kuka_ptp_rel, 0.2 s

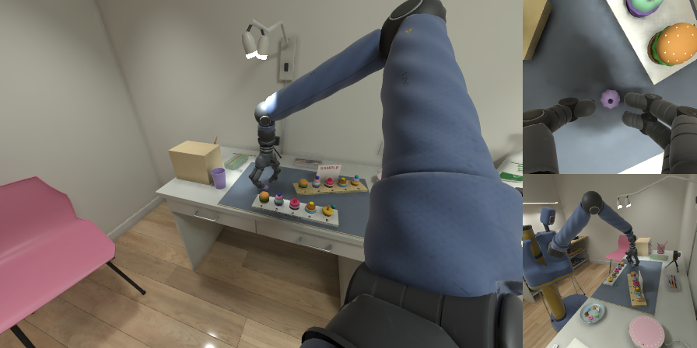R joints -34 134 15 108 -53 25 49, 692 -518 37, 0 0 -100, 5 100 0, 38, tips 0 -31 159, 15 29 160, -15 29 160. Torso joints 445. Base. Head -37 31. Camera 126 -61 534, 68 -52 -52, -60 -80 0

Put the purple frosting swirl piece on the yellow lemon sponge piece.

PTP_REL {A1 -1.18, A2 -0.23, A3 0.04, A4 0.01, A5 0.72, A6 -0.99, A7 0.19}
GRIP(38.2)
